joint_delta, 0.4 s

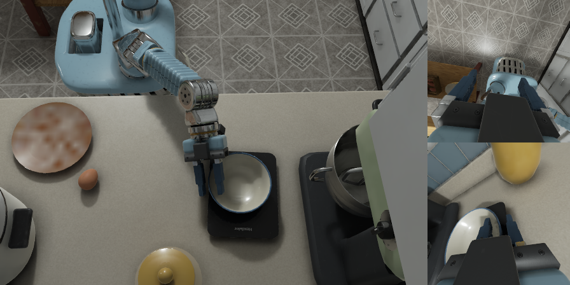R joints 61 18 20 33 -51 59 51, 309 -850 985, 11 -87 -47, -95 5 -32, 34. L joints -40 14 -21 58 -16 115 13, 425 202 945, 0 0 -100, 0 -100 0, 94. Torso joints 236. Camera 264 -1136 1887, 6 41 -91, 100 -5 4

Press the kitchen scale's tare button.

R502491501512503498497500
